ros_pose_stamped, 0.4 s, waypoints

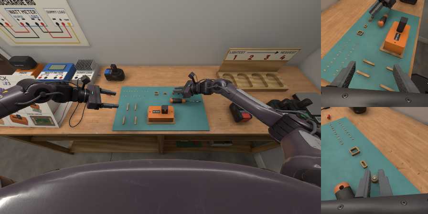R 622 -101 940, 41 71 -57, 86 -51 0, 14. L 472 233 1041, 27 -74 -61, -94 -34 0, 73. Base. Head 0 58. Camera 125 1 1529, 53 0 -85, 0 -100 0
right_pose: {position: {x: 0.6217, y: -0.1014, z: 0.9396}, orientation: {x: -0.769, y: -0.440, z: -0.402, w: 0.232}}
right_gripper: {position: 0.0138}
left_pose: {position: {x: 0.4719, y: 0.2329, z: 1.0413}, orientation: {x: 0.736, y: -0.515, z: 0.360, w: 0.251}}
left_gripper: {position: 0.0730}
base: {forward: 0.0000, left: 0.0000, turn_left: 0.000}
head: {pan: -0.003, tilt: 1.012}

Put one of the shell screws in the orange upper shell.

right_pose: {position: {x: 0.6256, y: -0.0914, z: 0.9224}, orientation: {x: -0.769, y: -0.444, z: -0.398, w: 0.230}}
left_pose: {position: {x: 0.4720, y: 0.2328, z: 1.0412}, orientation: {x: 0.736, y: -0.515, z: 0.360, w: 0.251}}
base: {forward: 0.0001, left: -0.0001, turn_left: 0.000}
head: {pan: -0.006, tilt: 1.011}
